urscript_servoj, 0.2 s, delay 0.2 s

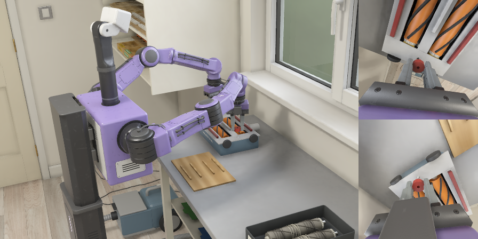R joints 97 -6 82 40 -44 -109 -160, 611 27 111, 0 0 -100, -87 50 0, 29. L joints 124 12 13 58 4 -80 126, 644 280 110, 0 0 -100, -99 -14 0, 29. Torso joints 671. Base. Camera -384 -1545 964, 38 84 -40, 90 -44 -6
servoj([1.6892, -0.0987, 1.4292, 0.6948, -0.7653, -1.9028, -2.7955]) # right
rq_move(177) # right
servoj([2.1563, 0.2037, 0.2265, 1.0119, 0.0721, -1.3926, 2.1918]) # left
rq_move(176) # left
set_torso([0.671])
set_base([0.000, 0.000, 0.0000])

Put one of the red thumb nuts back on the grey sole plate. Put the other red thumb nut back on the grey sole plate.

servoj([1.6732, -0.0913, 1.4197, 0.7086, -0.7859, -1.8713, -2.8052]) # right
rq_move(193) # right
servoj([2.1353, 0.2030, 0.2243, 1.0100, 0.0642, -1.3687, 2.1801]) # left
rq_move(192) # left
set_base([0.000, 0.000, 0.0004])
